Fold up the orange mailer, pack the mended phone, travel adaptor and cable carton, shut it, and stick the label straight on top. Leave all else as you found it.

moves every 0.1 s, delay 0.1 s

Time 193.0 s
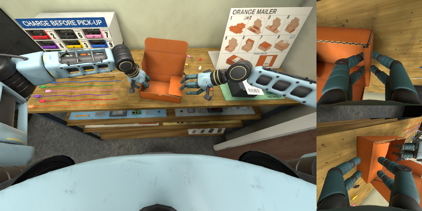C561 R533605334436573524425434500037t518473631i519527631m481526631r481473631e621551267 L477613345517595526402513516003t519510630i519491630m481489630r481509630e402547294

R482503501501505477500e480489537
R485505501501506472500
R489506502501508468500
R492506502500509466500
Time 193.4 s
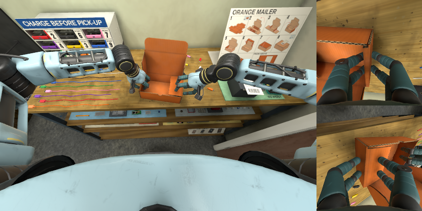C561 R528606334455585526412453504037t518473631i519527631m481526631r481473631e615548278 L477613345517595526402513516003t519510630i519491630m481489630r481509630e402547294

R494507502499510466500i500499500r500501500
R496510502499508471500t500506499i500491498m500491498r500509498
R499513501498506478500
R502513500t500506499i500491498m500491498r500509498
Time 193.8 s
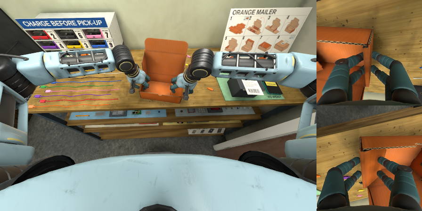C562 R526609335493596528402488514034t518474631i519525631m481525631r481474631e601544293 L477614345517595526402513516003t519510630i519491630m481489630r481509630e402548294

R503512499499502494500t500506499i500491498m500493498r500509498
R504510498t500506498i500491498m500493498r500510498
R504508498t500507498i500491498m500492498r500510497
R504506498t500507498i500492498m500492498r500510497
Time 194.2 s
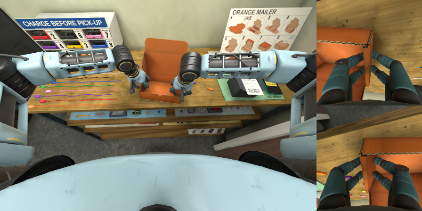C561 R527613335504596528401500517019t518481630i519517629m481515628r481482629e596544297 L477614345517595526402513516003t519510630i519491630m481489630r481509630e402548294

Rt500506499i500491498m500493498r500510497
R503504498t500506499i500491497m500492498r500511497
R504504498t500506499i500489497m500491497r500512497
Rt500507498i500487496m500489496r500512496
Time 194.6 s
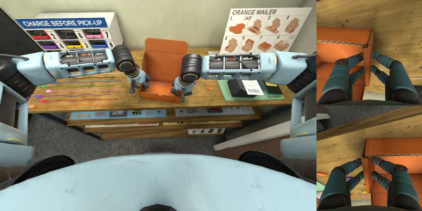C561 R528614335504596528401500517014t518484629i519515629m481512628r481485629e597545296 L478614345517595526402513516003t519510630i519491630m481489630r481509630e402548294

Ri500486494m500487494r500513495
Rt500507497i500484493m500485493r500514494
Rt500508497i500483493m500484493r500515494
Ri500482493m500483492r500516493
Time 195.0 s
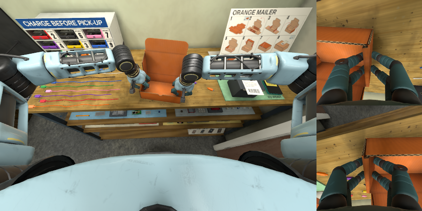C561 R529613335504596528401499517013t518486629i519515629m481512628r481486629e598545296 L478614345517595526402513516003t519510630i519490630m481489630r481509630e403548294

Rt500509496i500481492m500482491r500517492
Rt500510496m500481490r500518492
Ri500480492m500481490r500519492
Rt500511496i500480491m500480489r500520491
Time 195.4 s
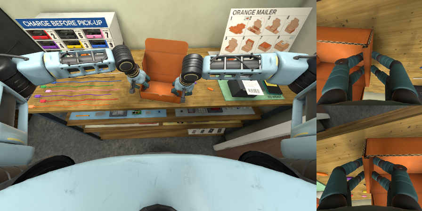C561 R529614335504596528401499517011t518486629i519513629m481511628r481486629e598545296 L478614345517595526402513516003t519510630i519490630m481489630r481509630e403548294

R502504499t500511495i500480490m500479488r500520490
Rt500511495i500481490m500479488r500521489
Rm500479488
Rt500511495i500483491m500478487r500520489
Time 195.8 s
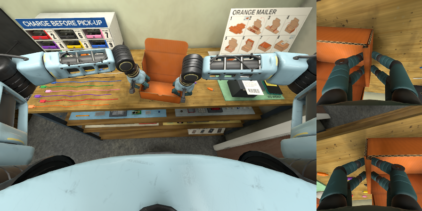C561 R529614335505596528401500517003t518489628i519509627m481509627r481489628e598545296 L478614345517595526402513516003t519510630i519491630m481489630r481509630e402548294

R500505499498501495500
R499508499497503489500e478497514
R498510499496505483500
R498512499496506480500
R499512499496505484500i500481489m500482490r500522487
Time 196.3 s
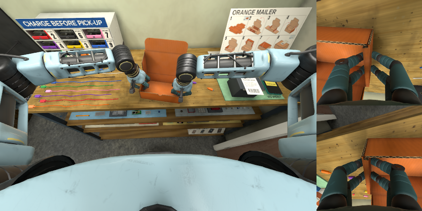C561 R529614335515595526402510520003t518489628i519508627m481508626r481489628e592543300 L477613345517595526402513516003t519510630i519491630m481489630r481509630e402548295

R500511499
hold
hold
hold
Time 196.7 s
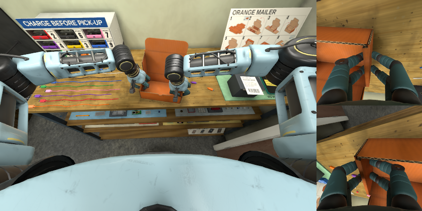C561 R529614335529593523406524523003t518487628i519506625m481506625r481487628e584543304 L478613345517595526402513516003t519510630i519491630m481489630r481509630e403548295

R500510498497502492500
R499511499496504485500
R499511499496504485500
Rt501514494i500484492m500485493r500524487
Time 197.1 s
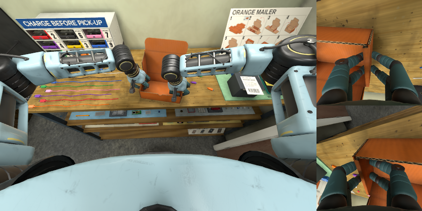C561 R528615335537591521408531525003t518486628i519506625m481506624r481487628e579543305 L477613345517595526402513516003t519510630i519491630m481489630r481509630e402548295

hold
hold
hold
R502504497499500502500t500508497i500493497m500493497r500514495
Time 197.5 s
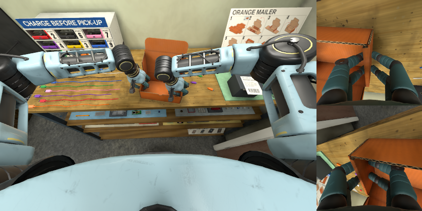C561 R528615335544588519412539526003t519485629i519505624m481504624r481485629e575544307 L478613345517595526402513516003t519510630i519491630m481489630r481509630e403548295

R503499497500499505500t499500500i500501500m500501500r500501500
R504495497501498509500t500498500i500502500m500502500r500498500
R504492497501496514500t501500500i500500499m500501500r500500499
R505490497502494522500t500499500i500500499m500500499r500499500
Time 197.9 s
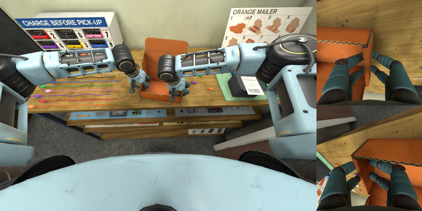C562 R529614334539590521409533525008t518484629i519508625m481508624r481484629e578543305 L478613345517595526402513516003t519510630i519490630m481489630r481509630e403547294

R505488496502492528500e557497473
R506487495502491533500r500499500
R506486494501491535500m500497499
R506487494500491536500i500497499
